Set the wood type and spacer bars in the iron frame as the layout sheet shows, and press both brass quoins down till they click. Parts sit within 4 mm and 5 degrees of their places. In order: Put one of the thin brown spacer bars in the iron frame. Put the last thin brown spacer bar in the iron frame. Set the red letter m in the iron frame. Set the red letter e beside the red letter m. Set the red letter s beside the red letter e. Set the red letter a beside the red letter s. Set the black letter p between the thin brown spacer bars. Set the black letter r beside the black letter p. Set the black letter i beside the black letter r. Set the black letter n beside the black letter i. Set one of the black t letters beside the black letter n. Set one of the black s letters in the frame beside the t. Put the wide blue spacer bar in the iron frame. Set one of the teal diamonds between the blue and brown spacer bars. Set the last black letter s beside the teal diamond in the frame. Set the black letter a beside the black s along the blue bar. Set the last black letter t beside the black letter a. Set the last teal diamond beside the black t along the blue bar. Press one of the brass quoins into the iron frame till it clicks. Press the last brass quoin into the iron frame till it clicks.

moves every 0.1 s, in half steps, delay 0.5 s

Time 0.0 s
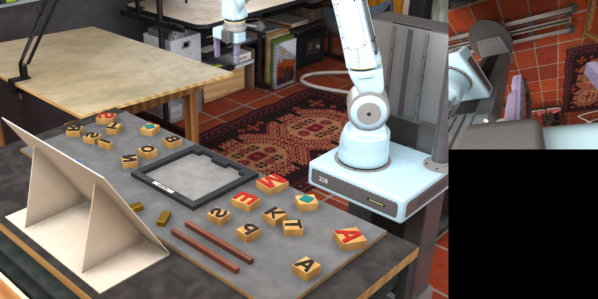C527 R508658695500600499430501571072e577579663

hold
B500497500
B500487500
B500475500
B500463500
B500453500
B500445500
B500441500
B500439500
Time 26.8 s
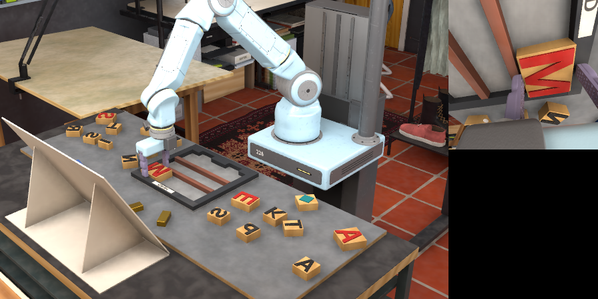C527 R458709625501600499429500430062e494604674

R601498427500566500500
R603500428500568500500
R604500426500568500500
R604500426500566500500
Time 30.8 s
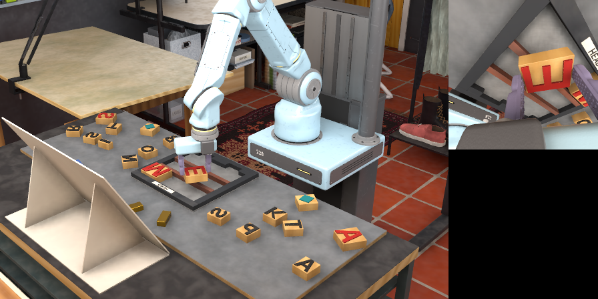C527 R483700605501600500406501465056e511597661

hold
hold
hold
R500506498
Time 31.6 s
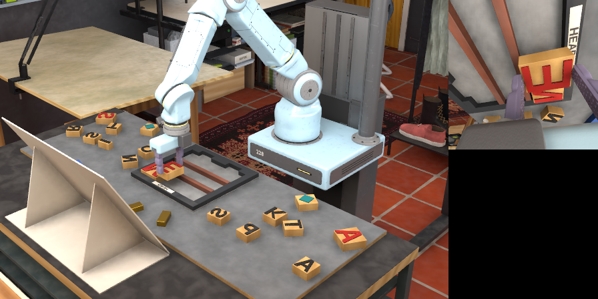C527 R468703615501600499428500430056e501600669

R493516503
R496510501
R498506500
hold
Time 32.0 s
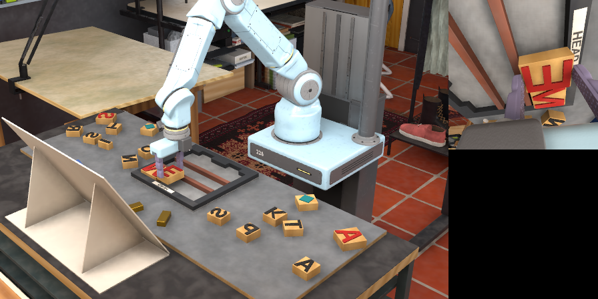C527 R468707615501600499428500430056e500602667

hold
R498502500500500500510
R498502500500500500505
hold
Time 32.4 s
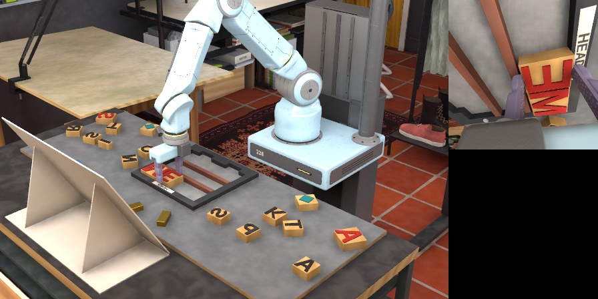C527 R468710615501600499428500430056e498603667

R499500498500500500500
R499498498
R500488500
R499474504
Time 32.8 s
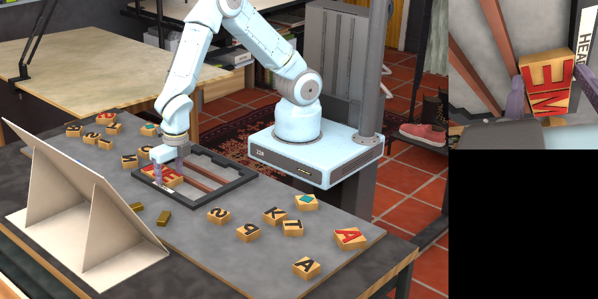C527 R468710615501600500428500430062e498603666

R489468520500504500500
R475470544500510500507
R458480572500518500500
R447490594500524500500
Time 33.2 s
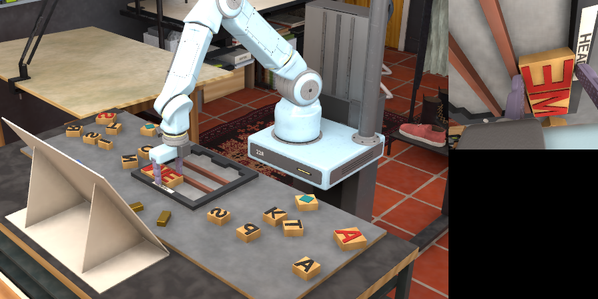C527 R468709615501600500428501430062e498603667

R440498607500526500500
R439500611500528500500
R440500609502528500500
R439500611502528500500
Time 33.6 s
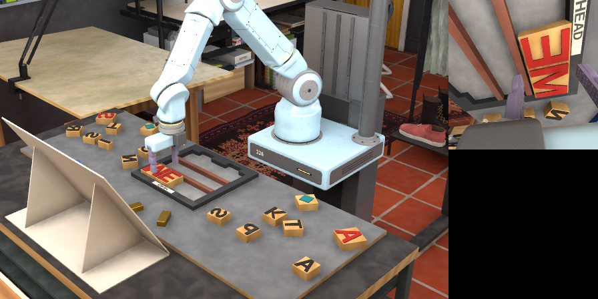C527 R463703624501600499423500436069e500599674

R440500609500526500500
R438502607500526500500
R438502609500526500500
R440500609500526500500
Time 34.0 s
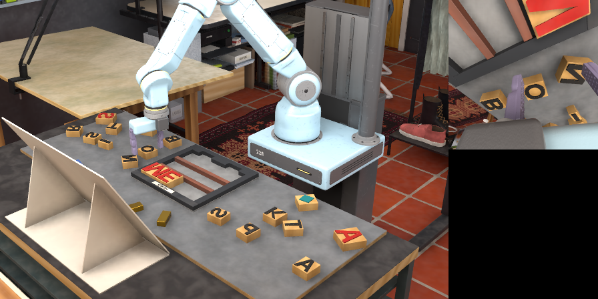C527 R449703648501600500412500453069e497598686

R440500609502526500500
R440502609502528500500
R440500609500528500500
R442500610500526500500
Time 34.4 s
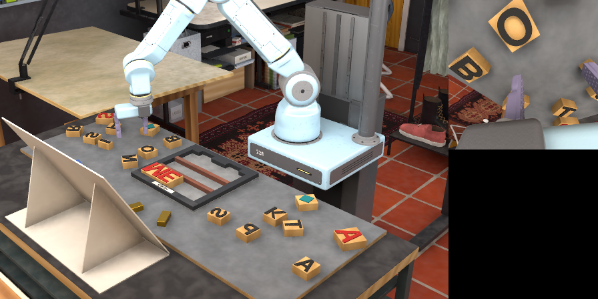C527 R435703672501600499404501472069e493600697

R441502605500526500500
R448504593502524500500
R461508571502518500500
R475510544500510500500
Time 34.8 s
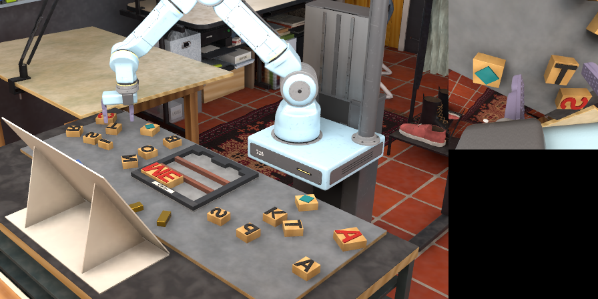C527 R422703696501600499400501493069e487605707

R489508520500504500500
hold
hold
hold
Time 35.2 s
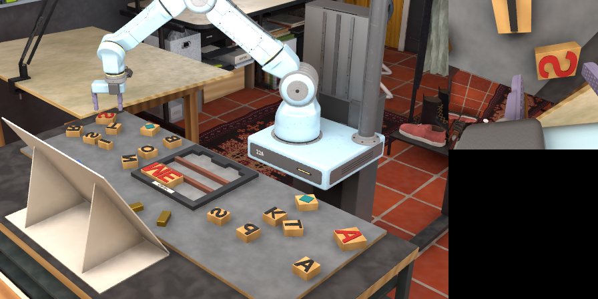C527 R412704715501600500400501509069e482611714

R497512487
R495524476
R494530480498500501500
R496526491498500501460
R497516497500500500460
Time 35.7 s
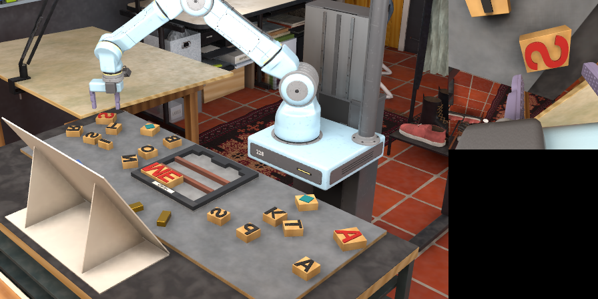C527 R409705719501600500401501512069e480614717

R499506496500500500460
R500500500500500500460
R500500502500500500490
R500500500500500500490
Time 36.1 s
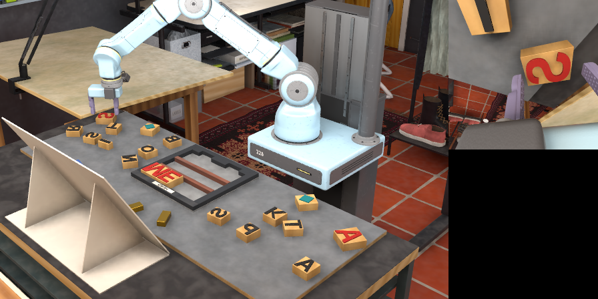C527 R408710715500600499401500512069e478617716

R500498500500500500490
R500484500
R501466496
R508454485500508500500
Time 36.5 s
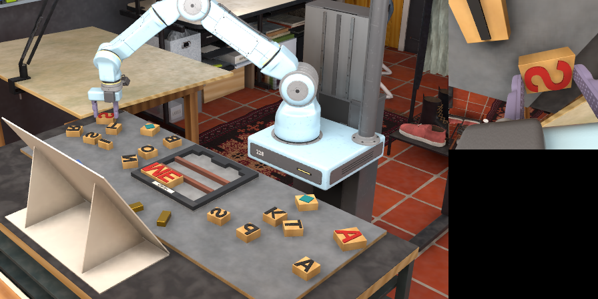C527 R408711715500600499401501512057e477617715

R516452469500518500500
R531466437500534500500
R544484408500550500500
R552494391500558500500
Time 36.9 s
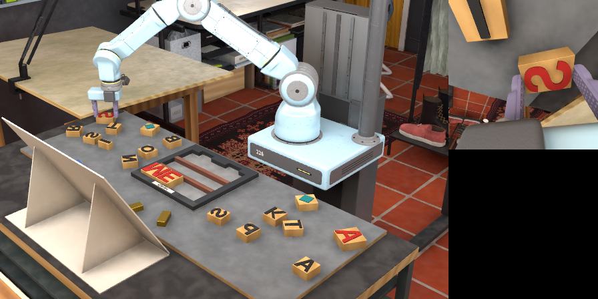C527 R408709715501600499401501512056e478616715

R555498386500560500500
R555498386500562500500
R556500384500562500500
R555500386500562500500
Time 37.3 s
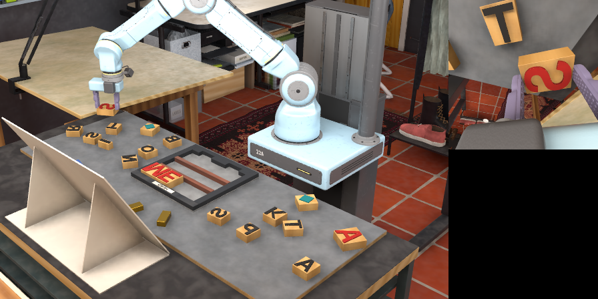C527 R413701705500600499405501531056e484608706

R555500386500564500500
R555500386500564500500
R555500386500562500500
R556500384500562500500
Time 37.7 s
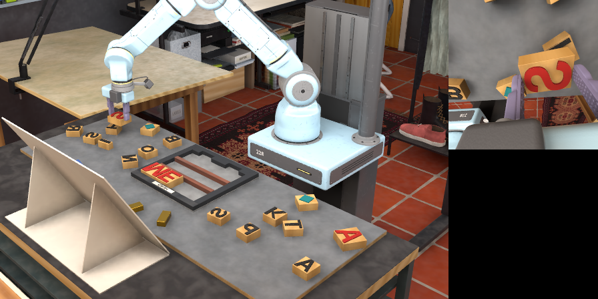C527 R425700680500600499429500570056e492601689

R555500386500562500500
R555500386500562500500
R556500384500562500500
R555500388500562500500
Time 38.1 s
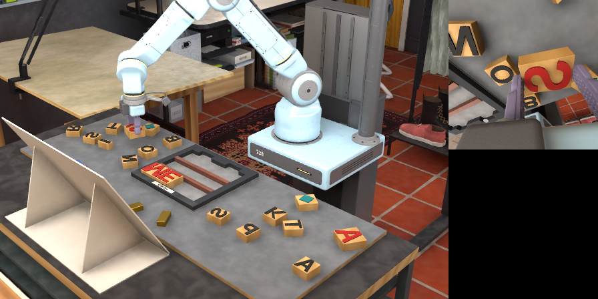C527 R436700658499600500464500593056e498599676

R555500388498562500500
R554502389498560500500
R551506397500556500500
R536512424500542500500
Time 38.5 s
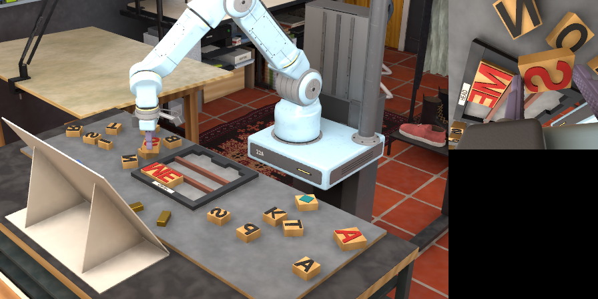C527 R449700633499600500511500599056e508600660

R521516456498524500500
R508510483498512500500
R503502495
hold
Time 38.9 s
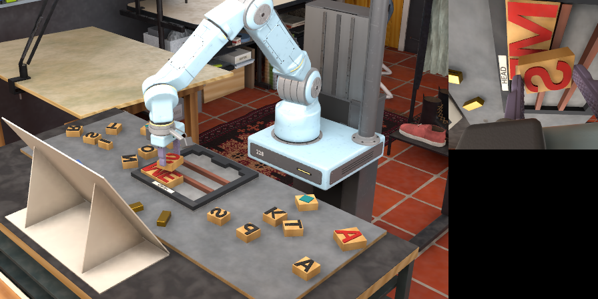C527 R461701608500600501554500584056e518604644

hold
R500508500
R500516500498498500500
R500526500
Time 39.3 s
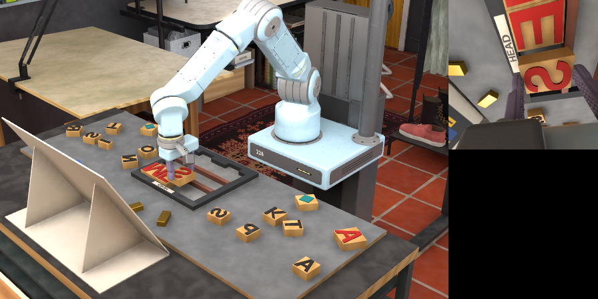C527 R466703597500600501572499570056e522608636

R500528502
R496524501
R493516503
R495510503
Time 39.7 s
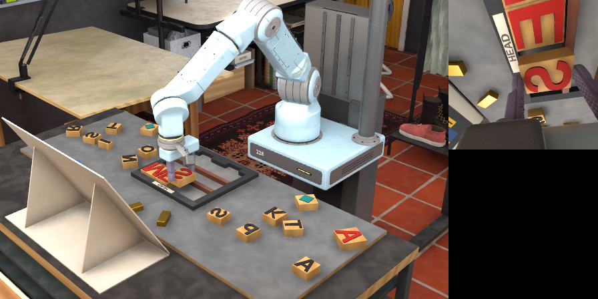C527 R466705597500600500571500570056e522609636

R498506501
R498504501500500500500
hold
hold
